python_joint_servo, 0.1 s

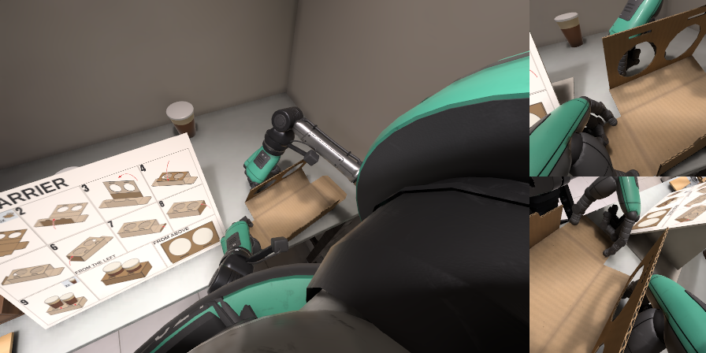R joints -1 32 -3 107 57 -93 -78, 345 -260 32, 2 -20 -98, -3 98 -20, 62, tips 15 -6 125, 14 98 126, 6 44 75, -10 40 66, -21 39 59. L joints -6 11 -61 109 -22 -55 69, 236 -153 15, -6 -45 -89, -99 13 1, 45, tips 17 -7 124, 15 -90 124, 6 -43 75, -10 -40 66, -21 -39 60. Torso joints 329. Base. Head -36 54. Camera 78 -42 593, 44 -35 -83, -59 -81 3
right.servo_j([-0.024, 0.551, -0.053, 1.859, 0.991, -1.622, -1.369])
right.gripper.move(0.062)
right.move_thumb(0.015, -0.006, 0.125)
right.move_index(0.014, 0.098, 0.126)
right.move_middle(0.006, 0.044, 0.075)
right.move_ring(-0.010, 0.040, 0.066)
right.move_little(-0.021, 0.039, 0.059)
left.servo_j([-0.113, 0.190, -1.070, 1.910, -0.389, -0.964, 1.197])
left.gripper.move(0.045)
left.move_thumb(0.017, -0.007, 0.124)
left.move_index(0.015, -0.090, 0.124)
left.move_middle(0.006, -0.043, 0.075)
left.move_ring(-0.010, -0.040, 0.066)
left.move_little(-0.021, -0.039, 0.060)
torso.move(0.329)
base.move(0.000, 0.000, 0.000)
head.move(-0.628, 0.943)

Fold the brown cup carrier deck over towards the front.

right.servo_j([-0.051, 0.569, -0.073, 1.973, 0.907, -1.656, -1.239])
right.move_thumb(0.015, -0.005, 0.124)
right.move_index(0.016, 0.099, 0.126)
right.move_middle(0.006, 0.044, 0.074)
right.move_ring(-0.010, 0.040, 0.065)
left.servo_j([-0.109, 0.185, -1.068, 1.886, -0.374, -0.970, 1.193])
left.gripper.move(0.042)
left.move_thumb(0.016, -0.009, 0.124)
left.move_index(0.013, -0.089, 0.124)
left.move_middle(0.006, -0.044, 0.075)
